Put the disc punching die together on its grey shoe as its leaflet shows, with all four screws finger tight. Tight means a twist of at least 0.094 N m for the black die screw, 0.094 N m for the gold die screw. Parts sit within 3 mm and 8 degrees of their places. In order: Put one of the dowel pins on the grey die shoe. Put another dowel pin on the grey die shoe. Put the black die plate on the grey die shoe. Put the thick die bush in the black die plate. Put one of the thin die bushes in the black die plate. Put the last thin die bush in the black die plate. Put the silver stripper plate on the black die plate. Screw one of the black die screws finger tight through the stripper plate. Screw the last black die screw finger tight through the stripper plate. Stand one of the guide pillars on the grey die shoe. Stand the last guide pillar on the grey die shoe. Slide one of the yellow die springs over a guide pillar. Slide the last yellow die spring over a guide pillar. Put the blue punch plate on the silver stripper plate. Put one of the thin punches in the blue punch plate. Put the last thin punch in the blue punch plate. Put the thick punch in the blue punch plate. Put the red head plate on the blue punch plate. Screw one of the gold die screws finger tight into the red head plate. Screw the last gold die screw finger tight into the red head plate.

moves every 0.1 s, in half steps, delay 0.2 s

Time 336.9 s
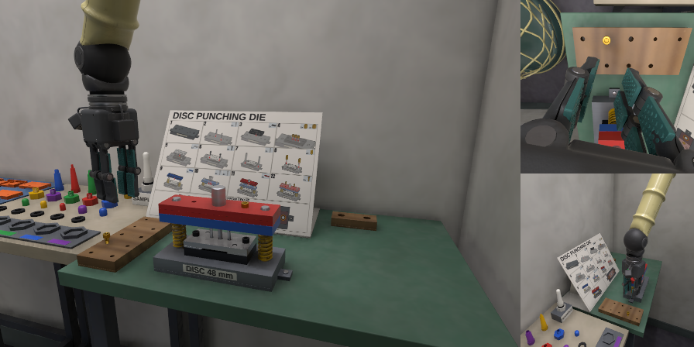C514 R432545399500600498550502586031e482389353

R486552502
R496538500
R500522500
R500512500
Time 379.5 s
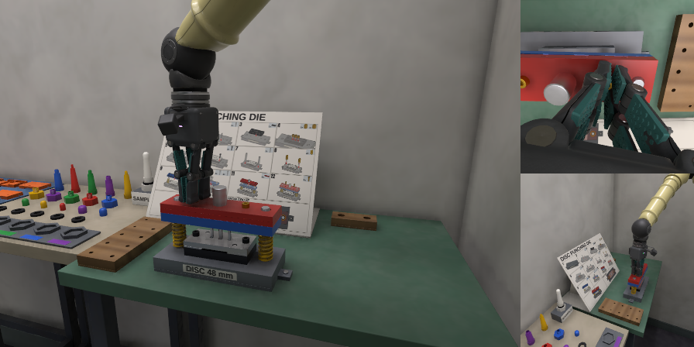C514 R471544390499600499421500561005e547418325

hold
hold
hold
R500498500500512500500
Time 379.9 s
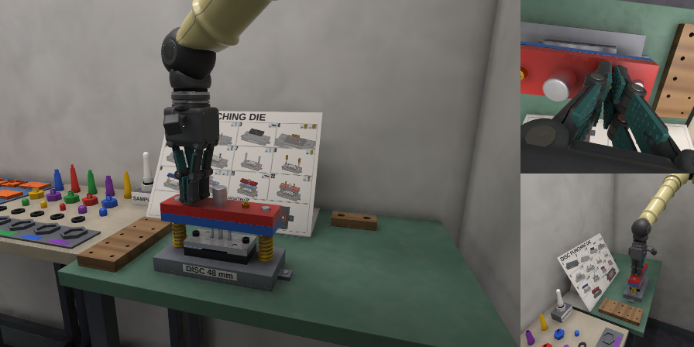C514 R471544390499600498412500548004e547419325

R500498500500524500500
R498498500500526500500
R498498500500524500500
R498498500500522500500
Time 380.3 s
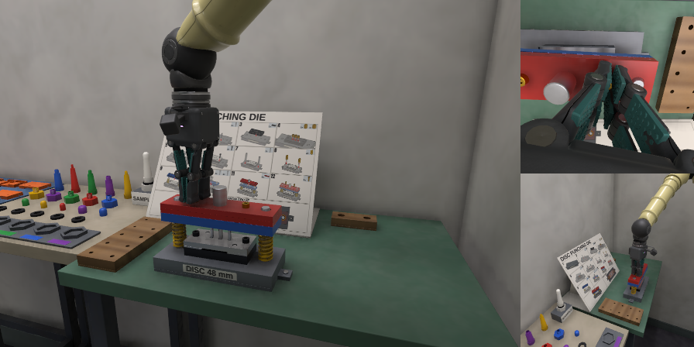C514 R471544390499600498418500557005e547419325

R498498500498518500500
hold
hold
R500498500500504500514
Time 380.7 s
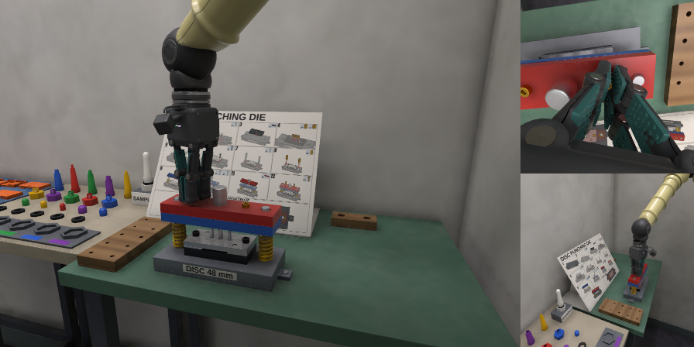C514 R471544390499600498426500567005e546417325

hold
hold
R498498500
hold
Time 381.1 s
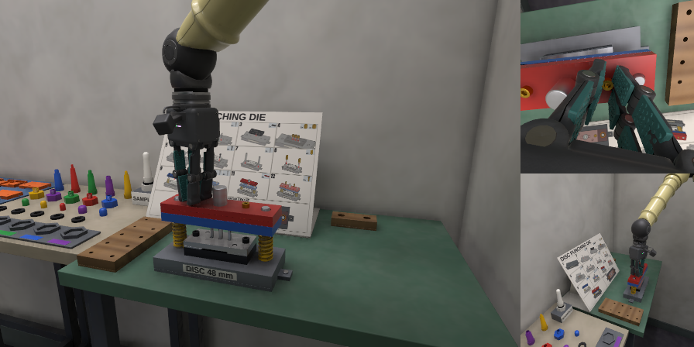C514 R472544390499600498427500568017e546417325

hold
R498486498e505500492
R498474498e506496485
R498454498e505488474
R500446498e505484470
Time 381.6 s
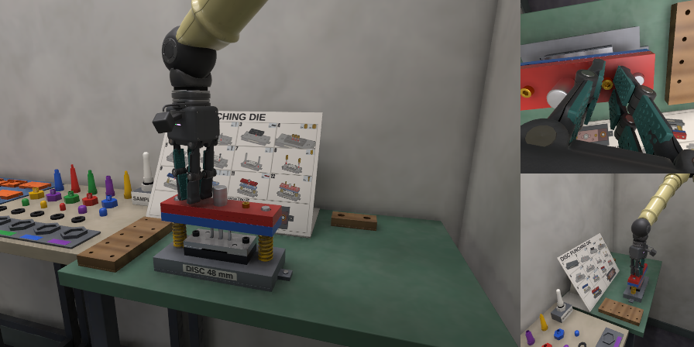C514 R471541390499600498427500568019e546416324

R502440500500510500500e504480466
R506442499500524498540e500476466
R508446497500550498540e494470465
R513452495498572498540e490462467
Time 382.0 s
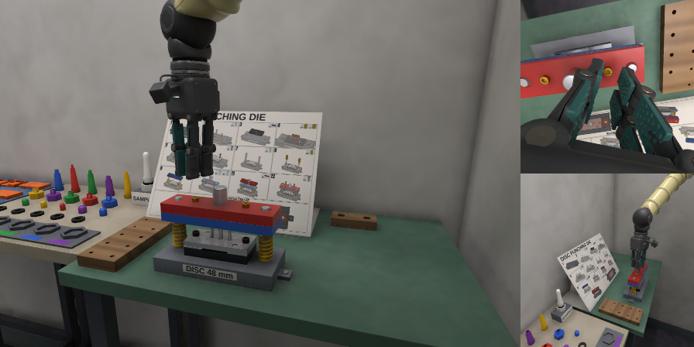C514 R472531390498600498431500572020e547414319

R515454494498580498540e484458466
R515454494498582498540e480454464
R515454494498582498538e478454463
R515456496498578498500
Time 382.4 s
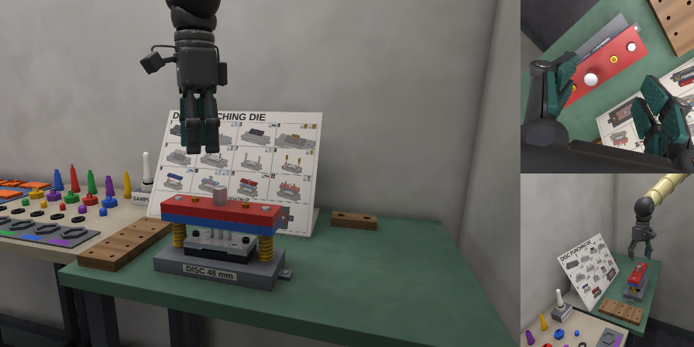C514 R475519389499600499484501599096e544404309

R511472495500558498500
R506488497500536500500
R502500500500518500500
R500506500
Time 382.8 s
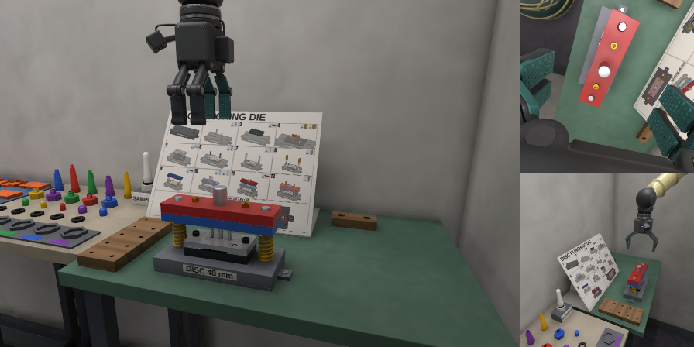C514 R478512388499600499526501596112e540397304

hold
hold
hold
R500500500
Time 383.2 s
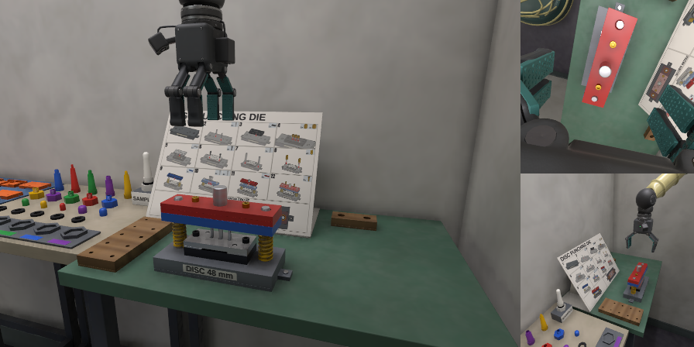C514 R478513388499600499531501595112e539396303

hold
hold
R502510498500500500462
R506524497
R515548496e515520512
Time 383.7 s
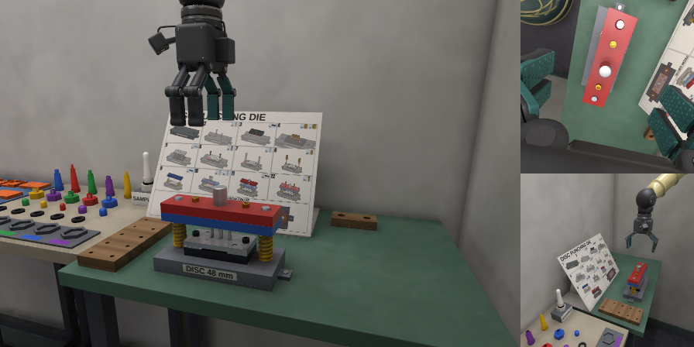C514 R478513388499600499531501595112e539396303

R521568496502500502500e520530518
R521584494e517532528
R517594496e512530540
R508592499502500500500
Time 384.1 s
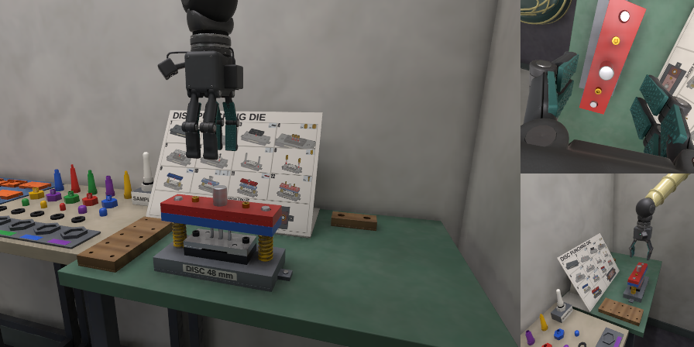C514 R482525387498600499531502595074e542400306

R502584500
R498560498
R498538498e497514526
R498520500
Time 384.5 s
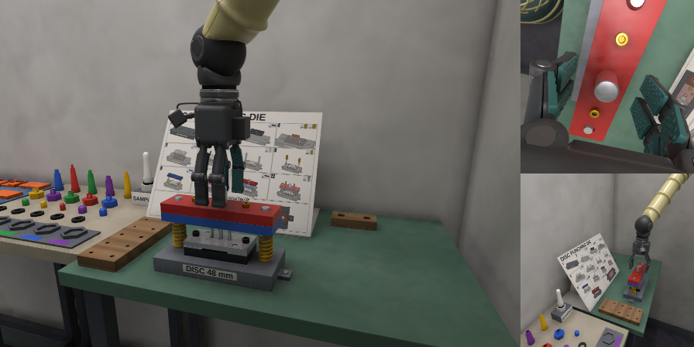C514 R484544386498600499531501595074e542406317

R500510500
R500504500
hold
R498500500
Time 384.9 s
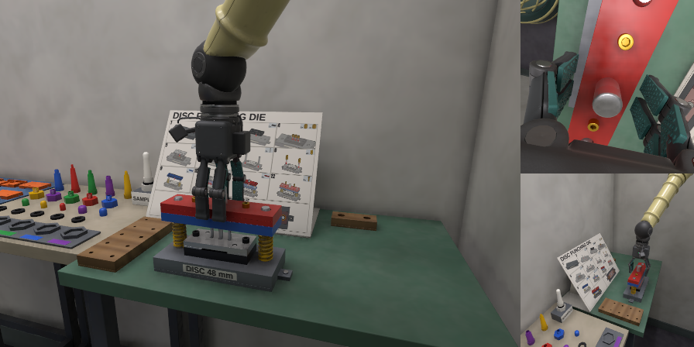C514 R484549386498600500531501595074e541408320

hold
R498500500500500500460
R500498500500500500460
R500498500500500500460
R500500500500500500460
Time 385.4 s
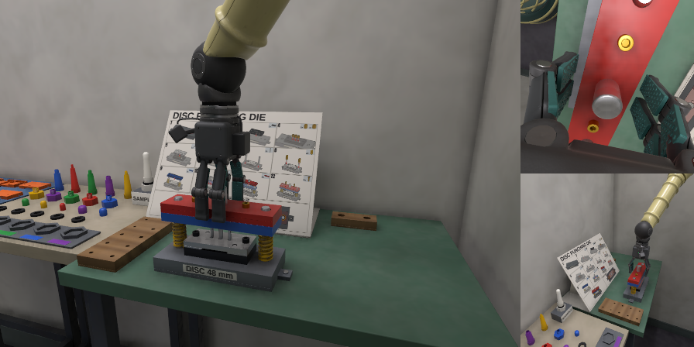C514 R483549386498600500531501595074e541408321

R498500500500500500490
R498500500500500500490
R498500500500500500490
R498498500
R498496500
hold
R496496498500500498500
hold
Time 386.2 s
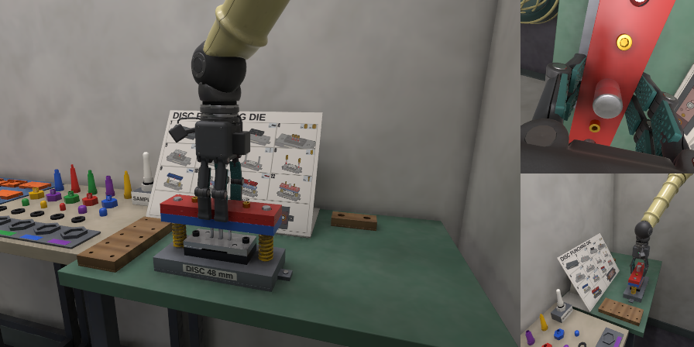C514 R484549386498600500531501595056e541408320

R496498498
R498500500
hold
hold
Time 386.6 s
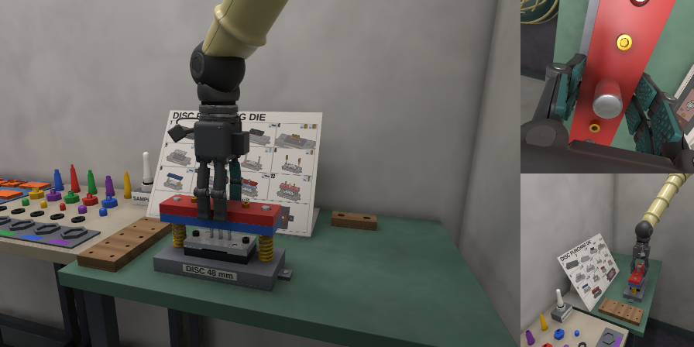C514 R483549386498600500531501595056e541407321

R498500500500500498518
hold
hold
hold
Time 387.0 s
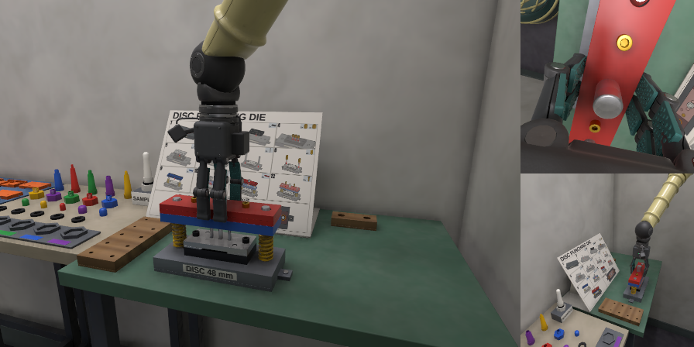C514 R483549386499600500531500595073e541407321

R500494498500500500538
R500482498
R500460500
R498436500e509484455
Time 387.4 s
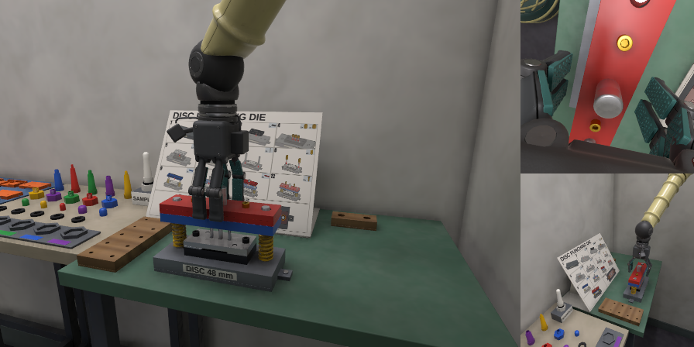C514 R483548386499600500531501595096e540407321

R496418500e510480445
R492406501e504474444
R483404504e497472453
R477410508e490472467
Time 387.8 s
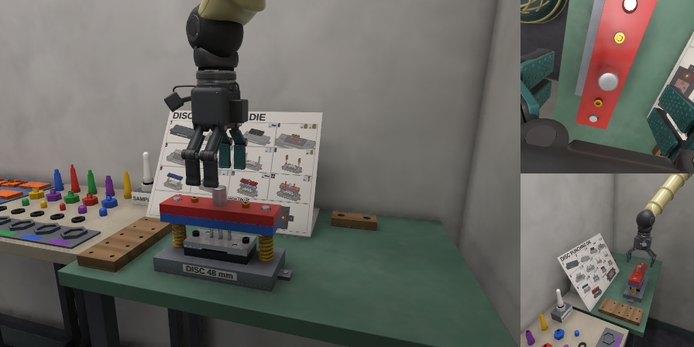C514 R483533386499600500531500595112e542403312

R477428508e488476479
R481450506e491484489
R489470505
R494484503
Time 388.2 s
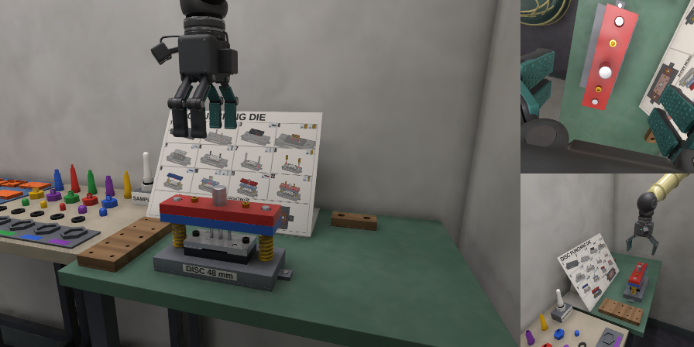C514 R479516387499600500531500595112e540397304

R496492502
hold
hold
hold
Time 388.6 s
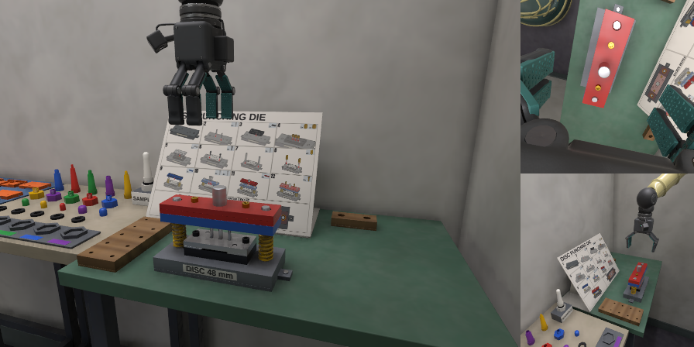C514 R477512388499600500531500595112e539396303

hold
hold
hold
hold
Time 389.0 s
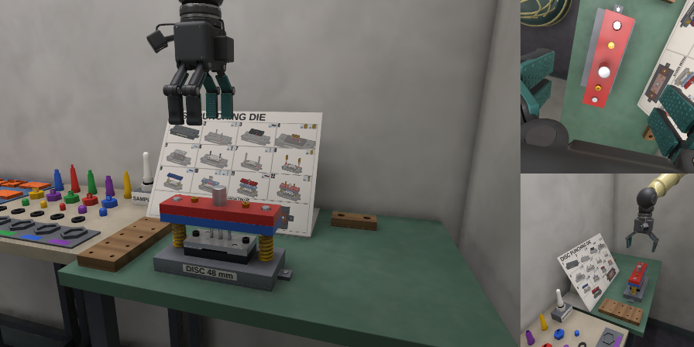C514 R478512388499600500531500595112e539396303

hold
hold
hold
hold
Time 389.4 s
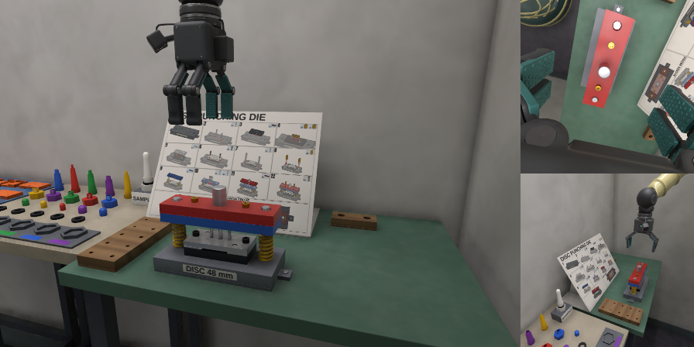C514 R478512388499600500531500595112e539396303

done
